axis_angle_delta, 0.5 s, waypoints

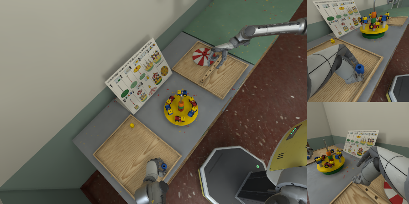R 569 -309 173, -15 64 -75, 89 41 18, 21, tips 14 24 134, 17 77 135, 7 47 80, -11 43 71. L 455 327 31, -22 -38 -90, -84 54 -1, 16, tips 14 -25 134, 16 -68 135, 7 -48 76, -11 -44 68. Base. Camera 340 355 1013, 38 -27 -89, -75 -65 -13

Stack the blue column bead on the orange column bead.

right position: 0.0 0.0 0.0; gripper: 2.2; thumb: 0.0 0.0 0.0; index: 0.0 0.0 0.0; middle: 0.0 0.0 0.0; ring: 0.0 0.0 -0.1
left position: 2.5 -6.4 6.6; gripper: 0.1; thumb: 0.1 -1.4 -0.3; index: 0.2 1.3 -0.4; middle: 0.0 0.0 -0.5; ring: 0.0 -0.1 -0.6
base: 0.0 0.0 0.0
